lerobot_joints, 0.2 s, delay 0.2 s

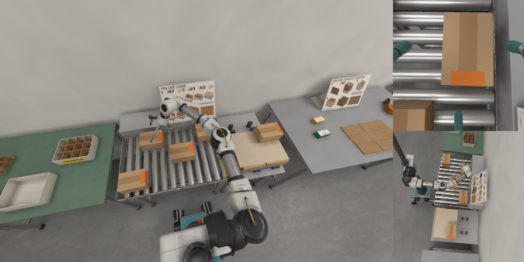R joints 88 7 -86 44 -74 73 -115, 688 153 173, 1 45 -89, 86 -46 -22, 158, tips 0 -86 199, 74 42 200, -73 42 199. Torso joints 349. Base. Head -12 57. Camera 81 -17 1066, 53 -11 -84, -21 -98 0
{"j1.pos": 88.3, "j2.pos": 6.8, "j3.pos": -86.3, "j4.pos": 44.4, "j5.pos": -73.8, "j6.pos": 73.2, "j7.pos": -114.9, "grip.pos": 90, "thumb_x.pos": 0.0, "thumb_y.pos": -85.6, "thumb_z.pos": 199.1, "index_x.pos": 73.9, "index_y.pos": 42.4, "index_z.pos": 199.5, "middle_x.pos": -73.4, "middle_y.pos": 42.3, "middle_z.pos": 199.1, "t1.pos": 349.3, "forward.pos": 0.0, "left.pos": 0.0, "turn_left.pos": 0.0, "pan.pos": -12.0, "tilt.pos": 56.9}

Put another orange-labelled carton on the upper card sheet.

{"j1.pos": 88.1, "j2.pos": 8.5, "j3.pos": -86.0, "j4.pos": 45.9, "j5.pos": -73.6, "j6.pos": 73.0, "j7.pos": -115.1, "grip.pos": 90, "thumb_x.pos": 0.0, "thumb_y.pos": -85.6, "thumb_z.pos": 199.2, "index_x.pos": 73.4, "index_y.pos": 42.1, "index_z.pos": 199.6, "middle_x.pos": -73.8, "middle_y.pos": 42.4, "middle_z.pos": 199.1, "t1.pos": 349.3, "forward.pos": 11.9, "left.pos": 49.7, "turn_left.pos": -1.5, "pan.pos": -11.9, "tilt.pos": 56.9}
